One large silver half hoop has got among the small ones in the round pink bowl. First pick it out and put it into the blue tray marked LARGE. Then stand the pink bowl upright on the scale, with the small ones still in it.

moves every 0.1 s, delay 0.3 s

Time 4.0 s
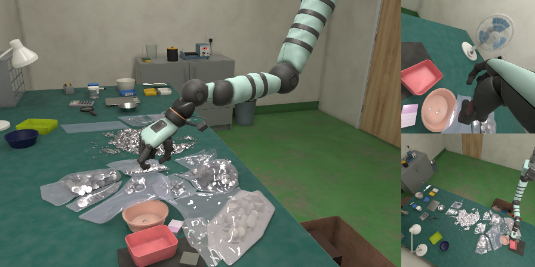C521 R465611472482597514424495435017t515524609i523569610m505543574r489540566l473538560e566559526

R498503506498497498500t500504500
R500501502499499499500t500499498i499492497m500500499r500500499l500500499
Rt500497500i500499500m500500501r500500499l500500501
Rt500500499m500500501r500499500l500500501
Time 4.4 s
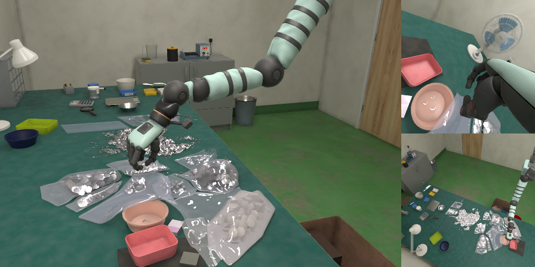C521 R459615478486599509433497426005t515532609i522560610m505543574r489540566l473538560e555555531

Rt500503500m500500501r500500501l500500501
R500504500e500504500
R500510500l500500499e500510500
R500517500e500517500
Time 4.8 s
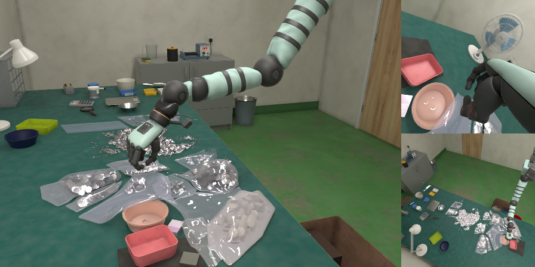C521 R459615478487599508433497426004t515531608i522558610m505543575r489540566l473537560e555554531

R500522500e500520500
R500525500e500520500
R500524500e500520500
R500521500e500520500
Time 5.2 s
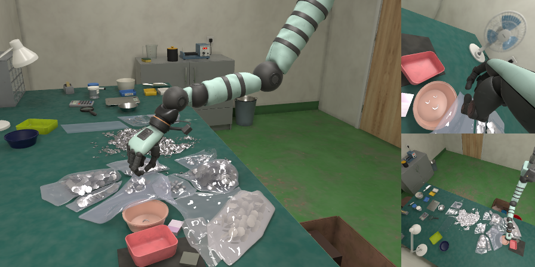C521 R459621478487599508433497426001t516534608i522558610m505543575r489540567l473538559e555558531

R500519500e500520500
R500519500e500520500
R500520500e500520500
R500519500e500520500
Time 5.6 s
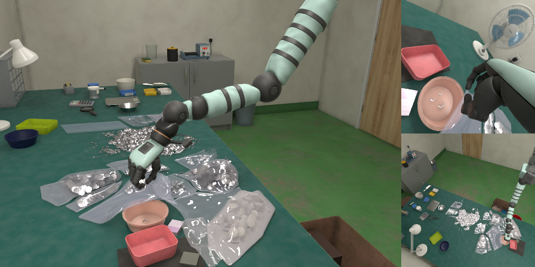C521 R459632478487599508433497426001t516534608i522558610m505543575r489540567l473538559e555568531

R500519500e500520500
R500519500e500520500
R500518500e500520500
R500513500e501520501
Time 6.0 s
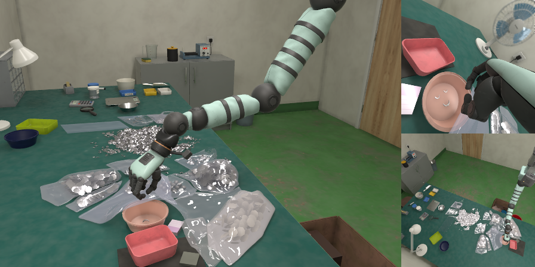C521 R459640478487599508433497426001t516534608i522558610m505543575r489540567l473538559e555576531

Re501512501
hold
R499500500
hold
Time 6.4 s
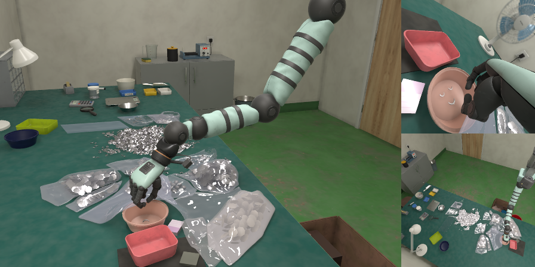C521 R459647478487599508433497426001t516534608i522558610m505543575r489540567l473538559e555585531

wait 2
R500500500
hold
R501507502
R501517505
R500523506
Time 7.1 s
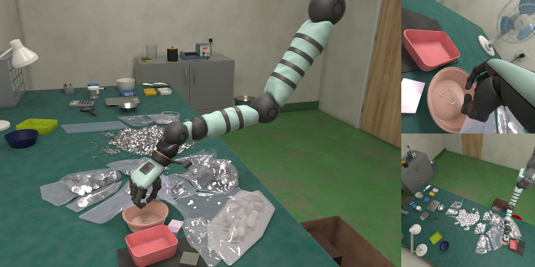C521 R459647478487599508433497426001t516534608i522558610m505543575r489540567l473538559e555586531

R497524504
R496520502
R498515501
R499512501
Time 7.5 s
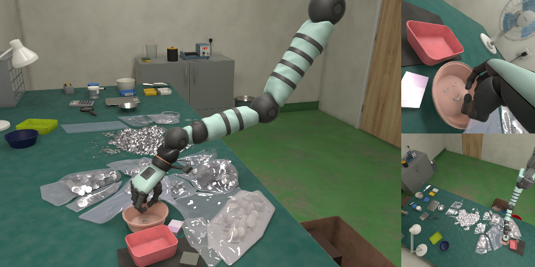C521 R459653480487599508433497426001t516534608i522558610m505543575r489540567l473538559e554586532

R500511501
R501510501
R501509501
R500506501
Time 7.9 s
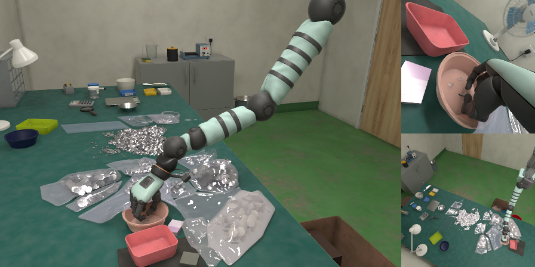C521 R458661481487599508433497426001t516534608i522558610m505543575r489540567l473537559e551584531

R500503501
Rt500499501i500501501
Ri500502501
hold
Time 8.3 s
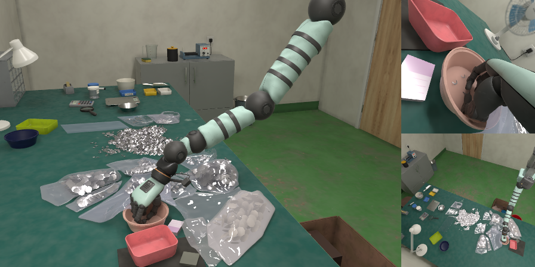C521 R458664481487599508433497426001t516535608i522557609m505543575r489540567l473537559e550583530

Rt500502501i500498501
Rt500504501i500496501
hold
Rt500504500i500495500
Rt500503500i500495500
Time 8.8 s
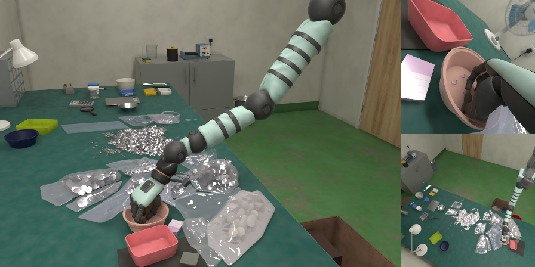C521 R458664481486599508433497426000t516535608i522558609m505543575r489540567l473537559e550583530

Rt500503500
Rt500501499i500498499m500500499r500500499
Rt501504498i500496498m500500497r500500497l500500498
R502501501
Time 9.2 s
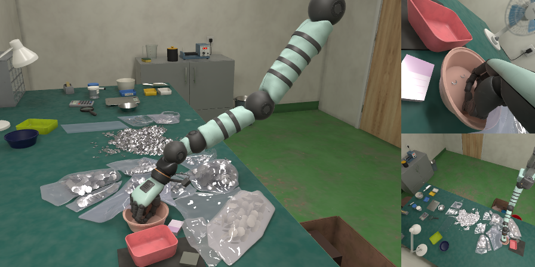C521 R458664481486599508433497426000t515539608i521552609m505543575r489540567l473537559e550583530

R502497501m500500497r500500497l500500497
R501493501i500496498m500500497r500500497
R500489500
R501486499t501505498m500500497r500500497l500500498
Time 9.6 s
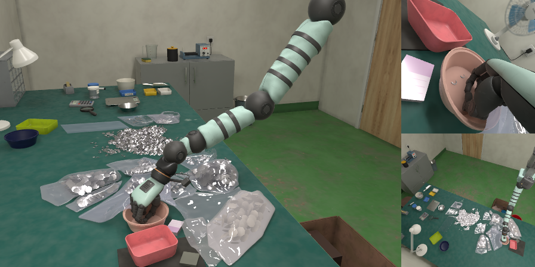C521 R458664481486599508433497426000t515539608i521552610m505543572r489540564l473538558e550583530

R504480498
R506472498499501501500m500500497r500501497l500500498
R507468500498504503500
R509468503498507505500m500500497l500501499
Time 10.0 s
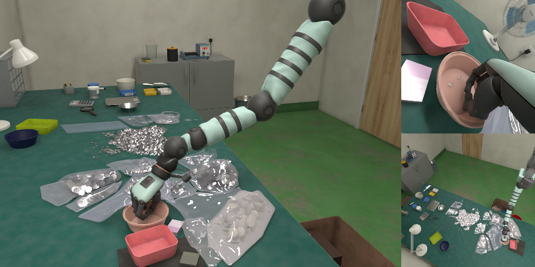C521 R458659481487599508433497426000t515539609i521551610m505544569r489540561l473537556e552585531

R511468507497511507500m500501498r500501499l500501499
R512471514496513509500
R512475524495514510500
R510481534495514510500l500501499
